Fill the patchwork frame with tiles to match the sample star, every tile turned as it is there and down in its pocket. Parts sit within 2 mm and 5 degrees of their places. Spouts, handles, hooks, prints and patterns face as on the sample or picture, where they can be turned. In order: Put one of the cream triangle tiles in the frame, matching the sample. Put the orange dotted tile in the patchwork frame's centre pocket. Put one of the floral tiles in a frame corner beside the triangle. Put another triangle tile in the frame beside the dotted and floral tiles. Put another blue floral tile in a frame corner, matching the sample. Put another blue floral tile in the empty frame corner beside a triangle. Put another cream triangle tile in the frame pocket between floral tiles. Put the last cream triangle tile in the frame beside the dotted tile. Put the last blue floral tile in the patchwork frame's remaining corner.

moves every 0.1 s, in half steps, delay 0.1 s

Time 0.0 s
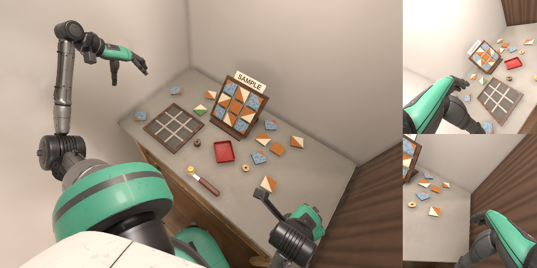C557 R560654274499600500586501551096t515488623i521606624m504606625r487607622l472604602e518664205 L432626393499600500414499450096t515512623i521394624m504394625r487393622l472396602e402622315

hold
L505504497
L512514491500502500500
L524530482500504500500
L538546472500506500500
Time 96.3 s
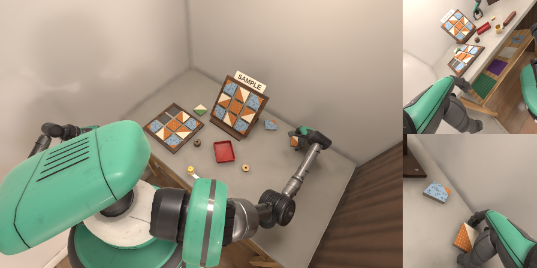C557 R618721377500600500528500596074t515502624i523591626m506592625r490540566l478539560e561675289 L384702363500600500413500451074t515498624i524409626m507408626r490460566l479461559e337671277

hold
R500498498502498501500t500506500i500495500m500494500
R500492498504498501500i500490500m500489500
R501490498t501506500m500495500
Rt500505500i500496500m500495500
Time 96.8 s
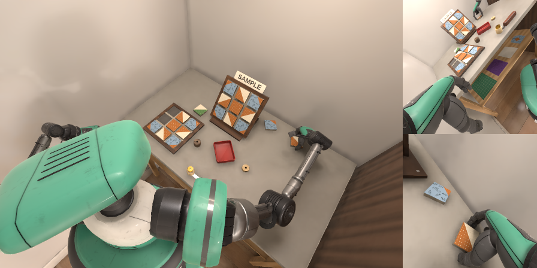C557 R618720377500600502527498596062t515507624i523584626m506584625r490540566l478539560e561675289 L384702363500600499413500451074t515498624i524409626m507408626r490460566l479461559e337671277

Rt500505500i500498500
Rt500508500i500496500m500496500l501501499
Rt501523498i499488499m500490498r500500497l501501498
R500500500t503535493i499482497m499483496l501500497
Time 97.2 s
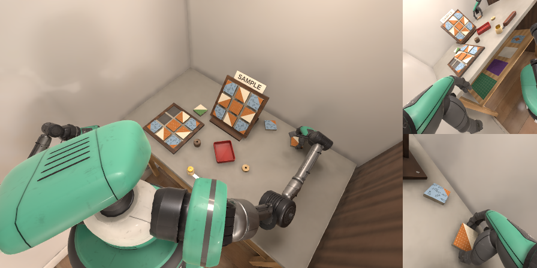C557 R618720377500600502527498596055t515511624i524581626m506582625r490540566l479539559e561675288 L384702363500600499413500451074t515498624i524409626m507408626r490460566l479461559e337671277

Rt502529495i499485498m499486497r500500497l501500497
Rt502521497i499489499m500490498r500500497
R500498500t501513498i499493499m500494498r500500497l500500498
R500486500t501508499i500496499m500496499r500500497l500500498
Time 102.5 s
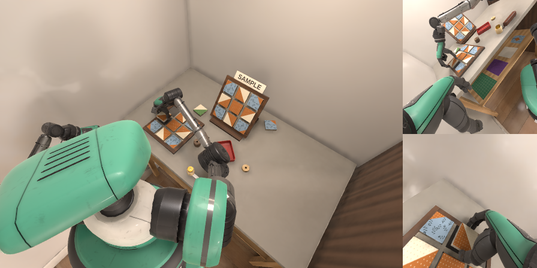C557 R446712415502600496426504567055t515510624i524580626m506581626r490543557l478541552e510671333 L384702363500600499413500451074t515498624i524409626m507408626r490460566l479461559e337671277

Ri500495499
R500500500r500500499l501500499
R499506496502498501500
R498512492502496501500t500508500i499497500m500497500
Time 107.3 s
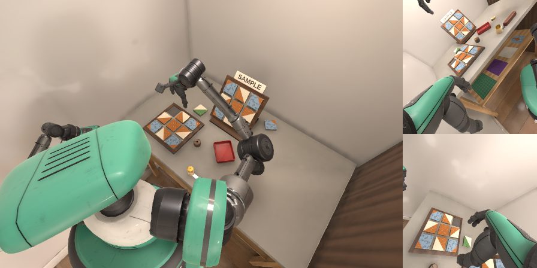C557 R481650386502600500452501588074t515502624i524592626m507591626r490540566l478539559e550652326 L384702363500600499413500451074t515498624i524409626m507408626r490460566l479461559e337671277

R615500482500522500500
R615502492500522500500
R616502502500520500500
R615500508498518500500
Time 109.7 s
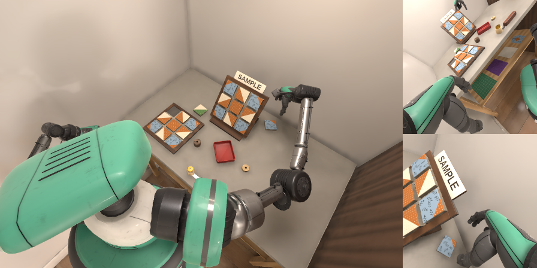C557 R589687404500600500505500600074t515502624i524592626m507591626r490540566l478539559e568658301 L384702363500600499413500451074t515498624i524409626m507408626r490460566l479461559e337671277

R500602502
R499588502
R500564500
R500542500
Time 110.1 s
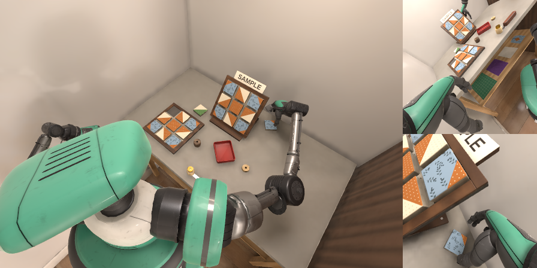C557 R589708404500600500505500600074t515502624i524592626m507591626r490540566l478539559e565664300 L384702363500600499413500451074t515498624i524409626m507408626r490460566l479461559e337671277

R500518500
hold
hold
hold
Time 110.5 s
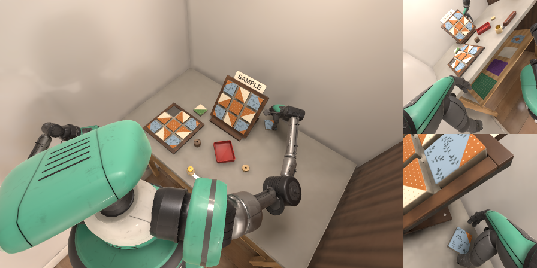C557 R589712404500600500505500600074t515502624i524592626m507591626r490540566l478539559e564665300 L384702363500600499413500451074t515498624i524409626m507408626r490460566l479461559e337671277

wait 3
R500514500502500500500
R502528501t500503500i500499500m499497500
R502536500502500500500t500508500i500494500m499492500
R500532502t500510500i500490500m500495500
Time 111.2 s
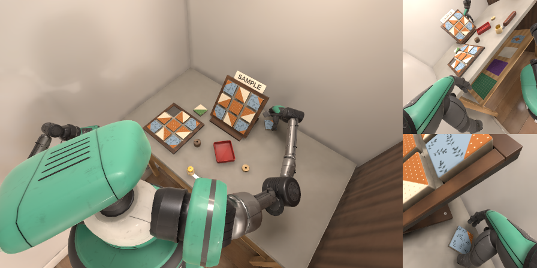C557 R589715404500600501505499600071t515503624i524591626m506589626r490540566l478539559e564666300 L384702363500600499413500451074t515498624i524409626m507408626r490460566l479461559e337671277

R500524500t500505500i500491500m500495500
R500514500t500504500i500497500m500496500
Rt500507499i500498499m500496499
Rt501525496i499489498m500489497r500500498l501500498
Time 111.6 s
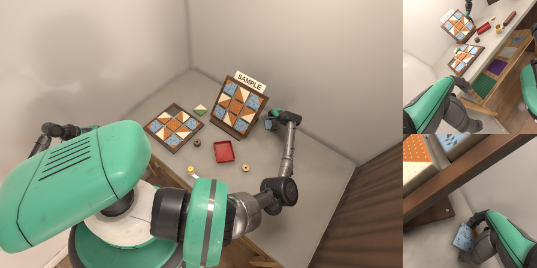C557 R589720404500600502505498600057t515511624i524583626m506583626r490540566l478539559e563667300 L384702363500600499413500451074t515498624i524409626m507408626r490460566l479461559e337671277

R500502500t503539490i498481497m500482495r500500497
Rt503533493i498483498m500484496r500500497l501500497
R500500500t502524496i499489499m499488498r500500497
Rt501517498i499493500m499492499r500500497l501500498
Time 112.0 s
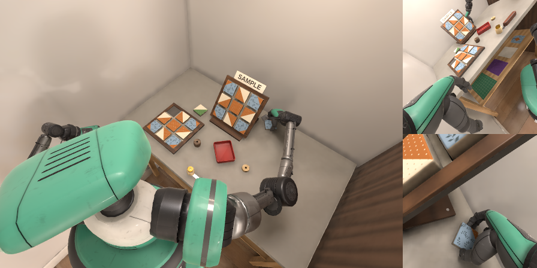C557 R589720404500600501505499600053t515513624i523582625m506582625r490540562l479539556e563667300 L384702363500600499413500451074t515498624i524409626m507408626r490460566l479461559e337671277

R500498500t501509499i500496500m500496499r500500497l500500498
R500486500t501506500i500498500m500497500r500500497l500500498
R500468498t500503500i500499500m500498500l500500498
R500440498t500503500m500499500r500501498l500501498
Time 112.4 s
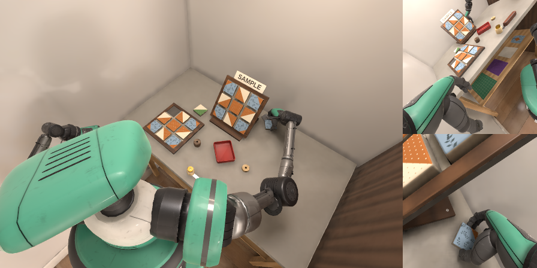C557 R589717404500600501505499600056t515512624i524583625m506583625r490540559l479539554e563667300 L384702363500600499413500451074t515498624i524409626m507408626r490460566l479461559e337671277

R501416498t500506500i500497500m500497500
R500398498t500511499i500494500m500495499l500501499
R500388498t500515499i500493500m500493499r499501499l500501499
R499386496
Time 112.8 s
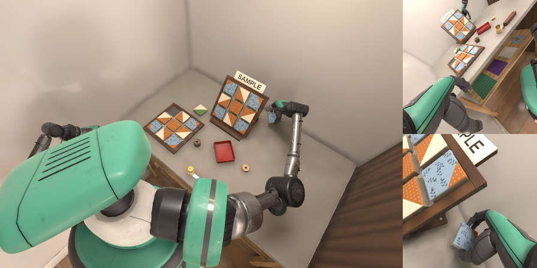C557 R589697404501600502505498600054t515513625i524582626m506582625r490541558l478541552e567661299 L384702363500600499413500451074t515498624i524409626m507408626r490460566l479461559e337671277

R501384496t501515498i499491499m500491499r500501499l500501499e513456511
R499386496500498502500t501513498r500501499e510456516
R500384498t501512499i499492500m500492499e505456521
R493388498t501511499i500495500m500495499r500501499
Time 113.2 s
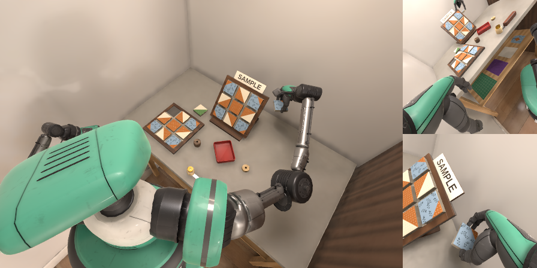C557 R589673403500600502505498600054t515512624i524581625m506581625r490542557l478542551e569652302 L384702363500600499413500451074t515498624i524409626m507408626r490460566l479461559e337671277

R481388499500498500500t501509499i500496500m500496499
R454404499498492499500t501508499i500497499m500497499
R430420499498486499500r500500501
R407448500500484498500l501500501
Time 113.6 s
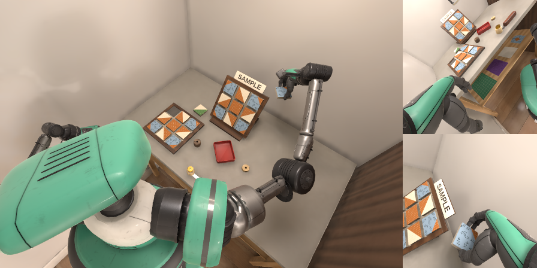C557 R581653404500600501500499600055t515512624i524582625m506582625r490543556l478542551e568646308 L384702363500600499413500451074t515498624i524409626m507408626r490460566l479461559e337671277

R393474502500482500500t500509500i499495500m500496500
R387492503498480500500t500510499m500495499
R386498504498478500500r500501499l500500499
R386500504498480499500i500495500
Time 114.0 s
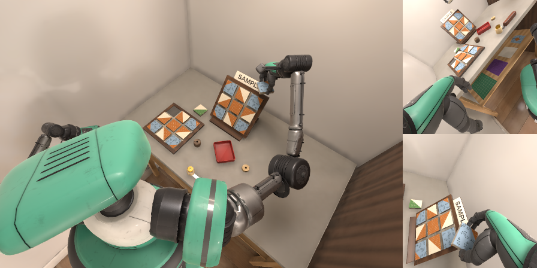C557 R558649404501600501486499599055t515512624i524582625m506582625r490543557l479542552e565648311 L384702363500600499413500451074t515498624i524409626m507408626r490460566l479461559e337671277

R386502504498480499500
R386498508498480500500m500495500
R387500510498478500500
R387500512500478500500t500509500m500496500
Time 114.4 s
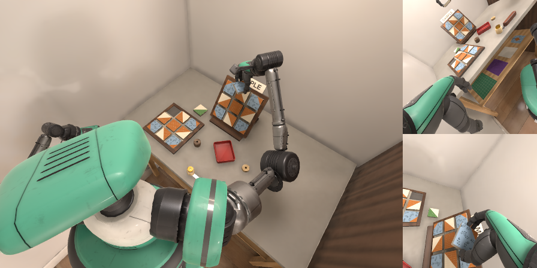C557 R534649406501600500471500596055t515512624i524582625m506582626r490543556l478542551e559650318 L384702363500600499413500451074t515498624i524409626m507408626r490460566l479461559e337671277

R388500515500478500500t500508500i500496500e465496540
R389498517498478500500r499499500l500500501
R390498521498478500500r500499501
R389498526500478500500t501509499
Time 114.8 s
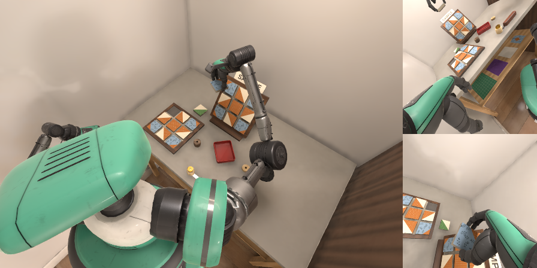C557 R510649409501600499456501590055t515512624i524582626m507582626r490542557l478542552e550649327 L384702363500600499413500451074t515498624i524409626m507408626r490460566l479461559e337671277

R390498530500478500500t501510499i499495500m499495499
R390498531500476500500r500501499
R391498533498476500500m500495499l500500499
R394500537498476500500
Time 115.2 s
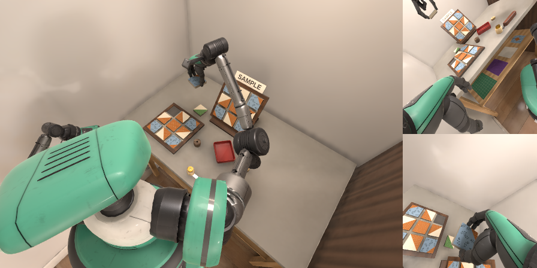C557 R487649416502600498442502581055t515512624i524582626m506582625r490543557l478542552e536645337 L384702363500600499413500451074t515498624i524409626m507408626r490460566l479461559e337671277

R394502539500476500500
R396516538500478500500
R404534536500480500500t500508499i500496499m500496499
R425564529500484500500
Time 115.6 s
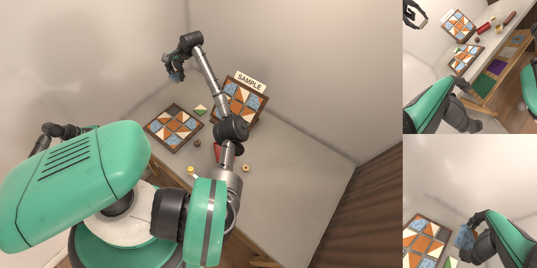C557 R465652423503600497429504570055t515512624i524582626m506582625r490543556l478542551e519639344 L384702363500600499413500451074t515498624i524409626m507408626r490460566l479461559e337671277

R448588521500488502500
R473606515
R490612509502498501500
R501616504
